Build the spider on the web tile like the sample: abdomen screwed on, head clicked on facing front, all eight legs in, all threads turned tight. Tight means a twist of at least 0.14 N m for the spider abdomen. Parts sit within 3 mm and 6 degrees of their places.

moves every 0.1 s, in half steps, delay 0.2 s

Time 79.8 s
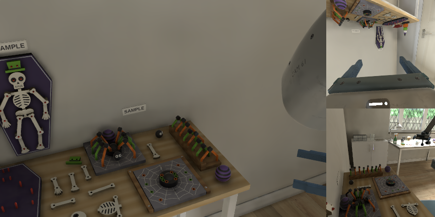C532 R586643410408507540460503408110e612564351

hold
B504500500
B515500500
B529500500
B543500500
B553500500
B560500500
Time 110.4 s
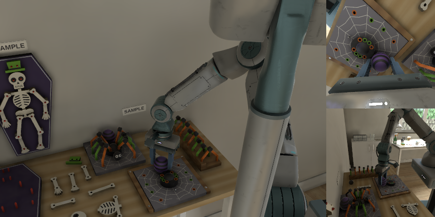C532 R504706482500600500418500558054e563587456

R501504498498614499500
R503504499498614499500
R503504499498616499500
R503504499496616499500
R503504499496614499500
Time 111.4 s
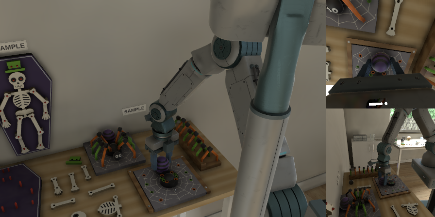C532 R504706483500600501590500544054e544579443

R501504496496614500500e473498486
R501504496497614501500
R501504496500614500500
R501504496498616499500
R501504496497616501500
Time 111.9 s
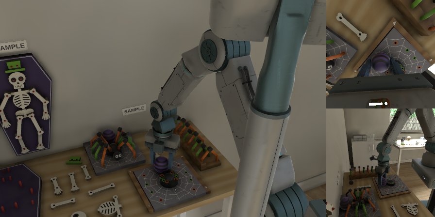C532 R504706483500600500584500446054e536578438

R501504496498614499500
R501502496498614499500
R501502496498614499500
R501504496498614499500
R501504496498614499500e468508482
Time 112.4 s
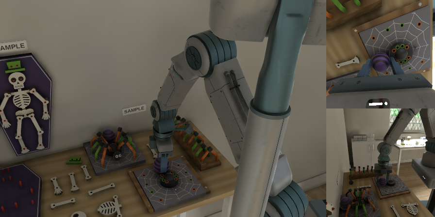C532 R504706482499600501487500401054e527578431

R501502496496612499500
R501502496496592499500
R501502498498570499500
R501502498497550501500
R501502498497536501500
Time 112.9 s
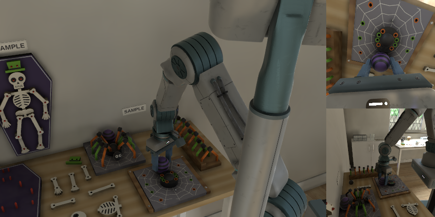C532 R504706482500600500419500441054e520580426

hold
R501502498500508500500
R500502500500502500506
hold
hold
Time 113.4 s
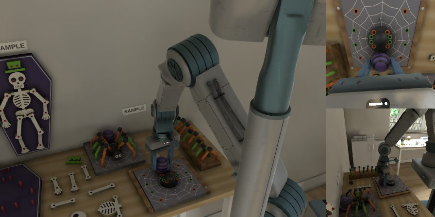C532 R504706482500600500413500451053e519580426

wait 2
R500502500500498500513
R500502500500492500500
R500502500500472500500
R502498501500448500500
R502498501502418501500
R499498502502398501500
